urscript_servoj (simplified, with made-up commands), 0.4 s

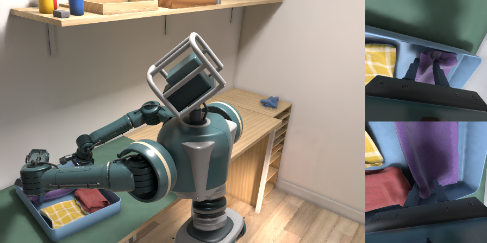R joints 86 -5 -114 57 -96 64 -12, 562 42 821, 26 -5 -97, 95 -18 26, 36. L joints 80 36 -100 72 80 -59 -60, 601 226 821, 25 -5 -97, 95 -17 25, 36. Torso joints 387. Base. Camera -515 878 1723, 51 -76 -41, -81 -58 6
right: servoj([1.4939, -0.0892, -1.9833, 0.9922, -1.6842, 1.1205, -0.2042])
right: rq_move(171)
left: servoj([1.3997, 0.6223, -1.7462, 1.2527, 1.3930, -1.0377, -1.0490])
left: rq_move(171)
set_torso([0.387])
set_base([0.000, 0.000, 0.0000])

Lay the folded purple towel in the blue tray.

right: servoj([1.6132, -0.0419, -1.9265, 1.1155, -1.6290, 1.2166, -0.1841])
left: servoj([1.5164, 0.6755, -1.7359, 1.3584, 1.4474, -1.1511, -1.0267])
set_torso([0.390])
